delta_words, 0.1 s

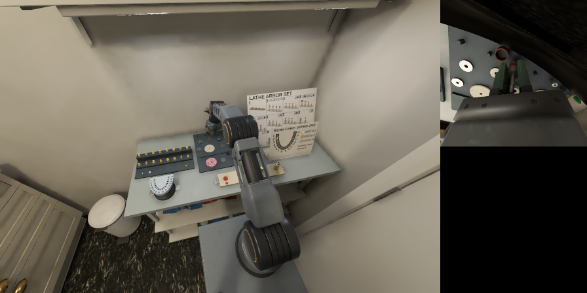R -44 619 684, -15 98 13, 66 0 75, 17. Base. Camera 664, 0 75 67, 100 0 0

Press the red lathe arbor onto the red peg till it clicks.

R right 4 up 32 near 17 ccw 1 close 17 B500500500
